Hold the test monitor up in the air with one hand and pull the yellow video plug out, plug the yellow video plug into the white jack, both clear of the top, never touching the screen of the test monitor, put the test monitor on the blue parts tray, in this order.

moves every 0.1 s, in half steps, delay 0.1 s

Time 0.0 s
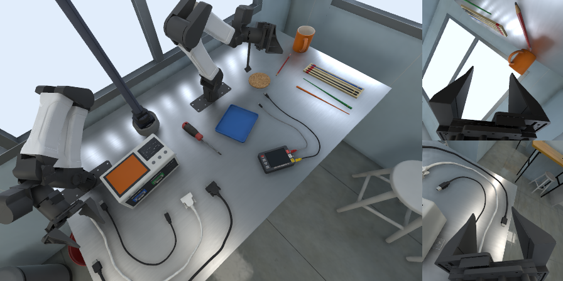C560 R411641258569545443463454419075 L565643435597525506484539591075

hold
L505500495497500503500
L514498484491502506500
L529498468485504512500
L543500451477506516500
L551506433473506524500
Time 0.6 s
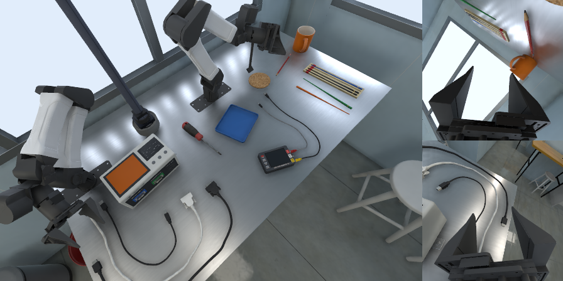C560 R411641258569545443463454419075 L569643430595531502484545588075

L553510418473506530500
L550514406474508534500
L545518397476506535500
L537522389481506536500
L529524381487506538500
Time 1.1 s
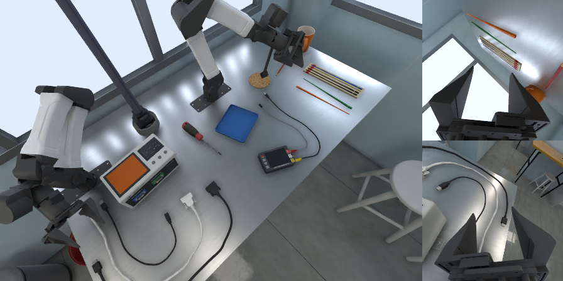C560 R411641258569545443463454419075 L581646409584553488475558578075

L519524375492506539500
L505520379498506538500
L492518384501504537500
L486518384507504535500
L476514384512504530500
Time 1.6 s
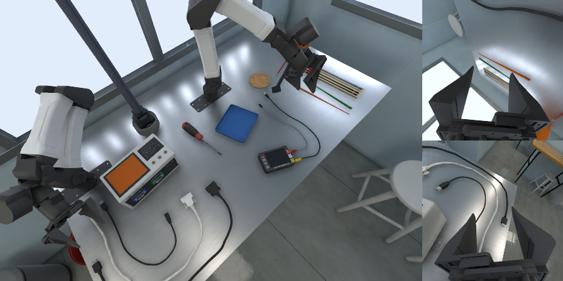C560 R411641258569545443463454419075 L583651380563575481462551577075

L464508385515506527500
L453504384519506524500
L446504388522506521500
L439504394525506516500
L430504399528508511500
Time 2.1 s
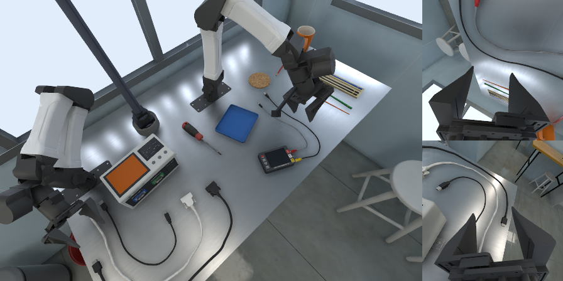C560 R411641258569545443463454419075 L572653352546588490458531585075

L425502402530510504500
L417500404532512502500
L414498411530512496500
L415496421529512492500
L424502437526512489500
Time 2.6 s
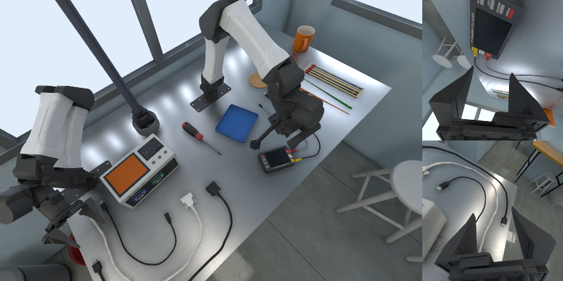C560 R411641258569545443463454419075 L553653329544590508466509593075

L440512454520510491500
L457524472513508493500
L479528489507504496500
L494524500
hold
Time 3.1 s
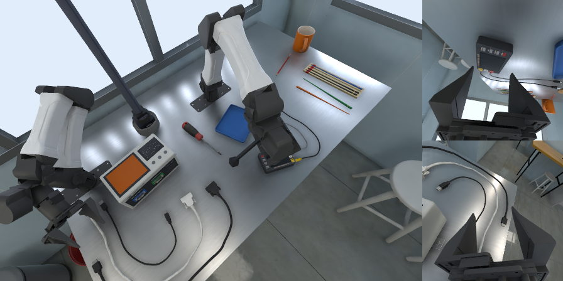C560 R411641258569545443463454419075 L542656321550586514472500596075

L499514502
hold
hold
L514512505504500501500
L532512504509500502500
L544512503511500503500
